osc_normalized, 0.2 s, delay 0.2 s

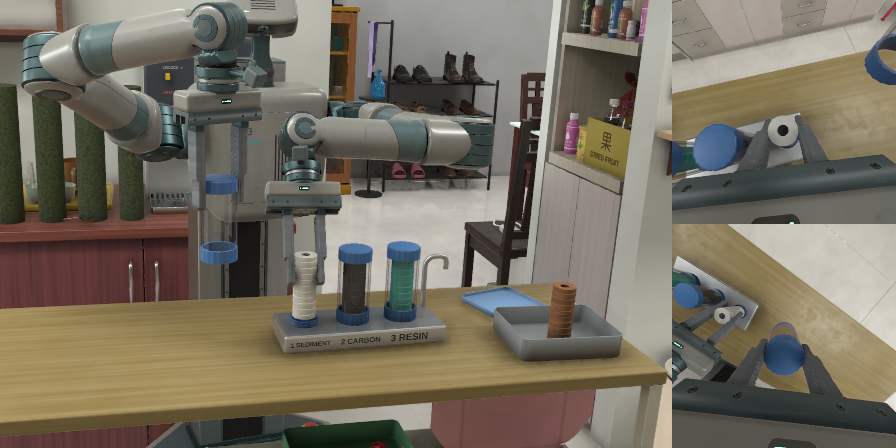R 643 -247 277, 0 0 -100, 29 -96 0, 57. L 627 -91 121, 52 -13 -84, -23 -97 0, 38. Camera 1900 -567 607, -89 37 -28, 37 93 4

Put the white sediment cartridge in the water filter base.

[-0.003, 0.002, 0.002, 0.000, 0.000, 0.000, 0.26, 0.007, -0.001, -0.016, 0.000, 0.000, 0.000, 0.55]
